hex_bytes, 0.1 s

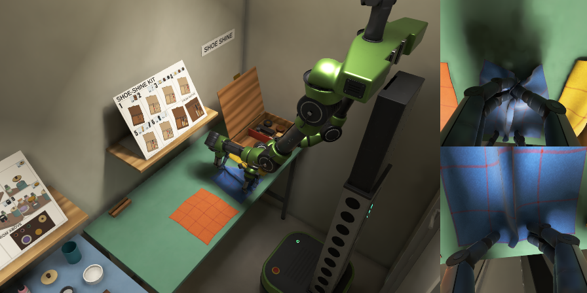R 164 1382 1258, 1 100 2, 62 -2 78, 44, tips 0 -31 146, 12 30 147, -12 30 147. L 16 1340 1381, -1 100 -2, 62 2 78, 0, tips 0 6 141, 12 -7 144, -12 -6 144. Base. Camera 2240, 0 66 75, 100 0 0

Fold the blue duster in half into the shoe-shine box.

807801806800800800A72800800800800800800800800800800800800800800800FFF800800800800800800800800800800800800
